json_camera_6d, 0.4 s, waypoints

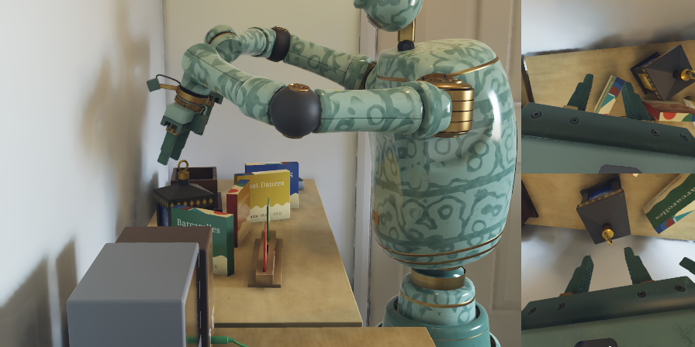R -156 -111 1693, -32 94 11, 36 23 -90, 50. L -194 -37 1501, -37 87 32, 32 -20 93, 46. Base. Camera 1310, 0 -98 -22
{"right": {"position": [-0.156, -0.111, 1.693], "rotation": [0.874, 0.252, 0.416, 0.364, 0.229, -0.903], "gripper": 0.050}, "left": {"position": [-0.194, -0.037, 1.501], "rotation": [-0.873, -0.443, 0.203, 0.319, -0.203, 0.926], "gripper": 0.046}, "base": [0.000, 0.000, 0.000]}

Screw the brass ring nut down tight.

{"done": true}
